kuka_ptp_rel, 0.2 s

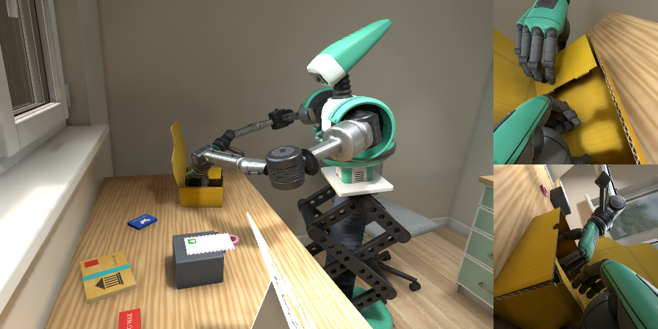R joints 74 54 -80 99 116 -20 -83, 587 -80 66, 58 29 -77, 2 93 36, 55, tips 13 9 124, 21 79 125, 4 79 125, -12 78 122, -27 79 109. L joints 82 36 -83 84 93 -51 -30, 565 46 18, 0 0 -100, -34 94 0, 43, tips 15 -17 125, 21 -76 125, 4 -76 125, -12 -77 122, -27 -79 109. Torso joints 197. Base. Camera 412 1108 495, -1 -95 -31, -100 0 5

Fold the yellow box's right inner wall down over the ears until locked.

R: PTP_REL {A1 -0.18, A2 -0.08, A3 0.14, A4 -0.15, A5 0.13, A6 -0.05, A7 -0.25}
R: GRIP(41.3)
R: SET_thumb({thumb_x 0.1, thumb_y -1.3, thumb_z 0.9})
R: SET_index({index_x 0.0, index_y 2.0, index_z 0.1})
L: PTP_REL {A1 0.01, A2 -0.05, A3 -0.01, A4 -0.05, A5 -0.01, A6 -0.01, A7 0.01}
L: GRIP(45.5)
L: SET_index({index_x -1.1, index_y -0.1, index_z -0.3})
